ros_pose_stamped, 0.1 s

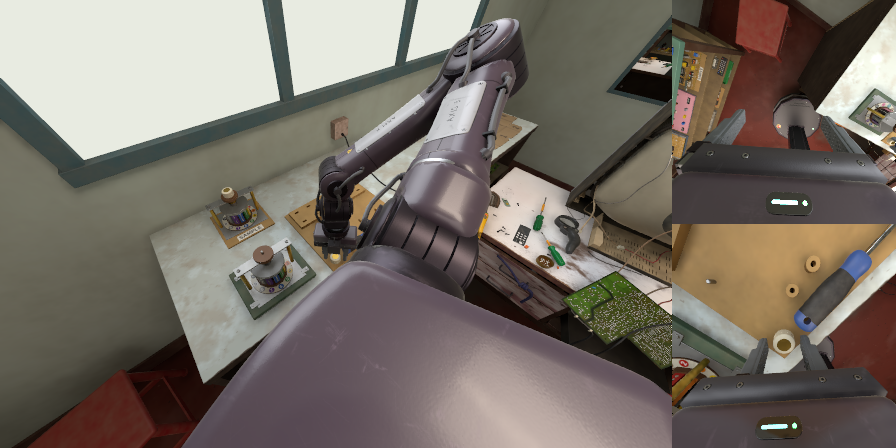R 248 -387 33, 1 0 -100, -94 -35 -1, 46. L 494 179 336, 0 0 -100, 0 -100 0, 110. Base. Head -63 50. Camera 88 -70 611, 28 -57 -77, -89 -45 0
right_pose: {position: {x: 0.2476, y: -0.3866, z: 0.0333}, orientation: {x: -0.822, y: 0.569, z: -0.002, w: 0.002}}
right_gripper: {position: 0.0459}
left_pose: {position: {x: 0.4942, y: 0.1791, z: 0.3356}, orientation: {x: -1.000, y: 0.000, z: 0.001, w: 0.001}}
left_gripper: {position: 0.1100}
base: {forward: 0.0000, left: 0.0000, turn_left: 0.000}
head: {pan: -1.106, tilt: 0.880}

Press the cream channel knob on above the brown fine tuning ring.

right_pose: {position: {x: 0.2479, y: -0.3856, z: 0.0254}, orientation: {x: -0.822, y: 0.569, z: 0.000, w: -0.002}}
left_pose: {position: {x: 0.4941, y: 0.1791, z: 0.3357}, orientation: {x: -1.000, y: 0.000, z: 0.001, w: 0.000}}
base: {forward: 0.0000, left: 0.0001, turn_left: 0.000}
head: {pan: -1.105, tilt: 0.879}
